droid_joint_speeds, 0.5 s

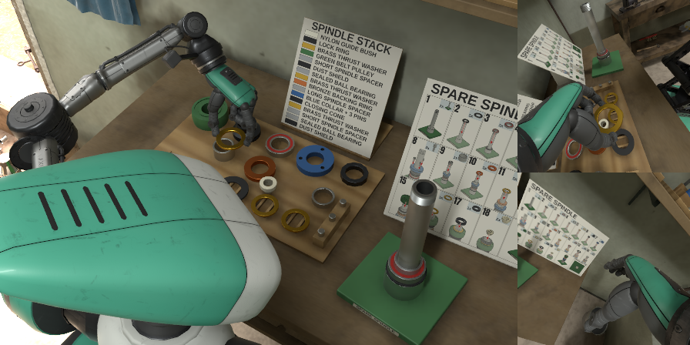R joints 106 75 -50 96 -96 101 -163, 466 -406 405, 2 0 -100, 100 3 2, 96, tips 15 -12 123, 21 106 124, 4 106 125, -13 107 122, -28 104 102. L joints 94 62 -76 81 127 -91 -49, 482 272 193, -29 -7 -96, -21 98 -1, 36, tips 15 -12 124, 15 -81 125, 6 -45 63, -10 -43 56, -22 -42 51. Torso joints 227. Base. Camera -149 -341 1050, 51 44 -74, 61 -79 -5

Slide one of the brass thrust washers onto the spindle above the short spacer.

[0.00, 0.00, 0.00, 0.00, 0.00, 0.00, 0.00, 0.00, 0.000, 0.000, 0.000, 0.000, 0.000, 0.000, 0.000, 0.000, 0.000, 0.000, 0.000, 0.000, 0.000, 0.000, 0.000, 0.27, -0.34, -0.02, 0.21, -0.04, 0.28, 0.70, 0.78, 0.000, 0.000, 0.000, 0.000, 0.000, 0.000, 0.000, 0.000, 0.000, 0.000, 0.000, 0.000, 0.000, 0.000, 0.000, 0.000, 0.000, 0.000, 0.000]
